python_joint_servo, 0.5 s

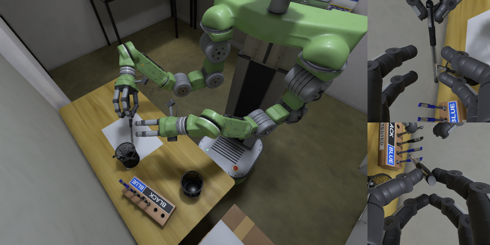R joints 36 -1 73 73 109 -127 24, 560 -277 282, 71 57 -41, 46 6 89, 8, tips 18 -13 146, 18 11 147, -18 6 146, -18 -6 146. L joints -25 -6 85 52 61 -82 31, 565 -183 272, 45 -83 -33, -65 -4 -76, 27, tips 18 22 147, 18 -22 147, -18 -22 147, -18 22 146. Torso joints 510. Base. Camera 732 172 805, -43 -39 -82, -63 78 -4
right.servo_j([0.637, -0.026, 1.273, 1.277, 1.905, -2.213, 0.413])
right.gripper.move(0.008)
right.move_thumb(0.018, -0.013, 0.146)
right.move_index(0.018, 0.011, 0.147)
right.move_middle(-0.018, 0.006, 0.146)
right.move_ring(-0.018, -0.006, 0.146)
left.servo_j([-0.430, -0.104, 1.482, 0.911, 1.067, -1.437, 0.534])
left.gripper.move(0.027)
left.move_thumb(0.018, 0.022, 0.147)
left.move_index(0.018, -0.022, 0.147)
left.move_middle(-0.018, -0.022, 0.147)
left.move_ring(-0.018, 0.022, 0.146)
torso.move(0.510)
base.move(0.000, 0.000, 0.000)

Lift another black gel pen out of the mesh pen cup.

right.servo_j([0.636, -0.025, 1.272, 1.276, 1.904, -2.212, 0.413])
right.gripper.move(0.000)
right.move_thumb(0.018, -0.009, 0.145)
right.move_index(0.018, 0.005, 0.145)
right.move_middle(-0.018, 0.000, 0.144)
right.move_ring(-0.018, 0.000, 0.144)
left.servo_j([-0.428, -0.104, 1.481, 0.910, 1.070, -1.437, 0.531])
left.move_thumb(0.018, 0.021, 0.147)
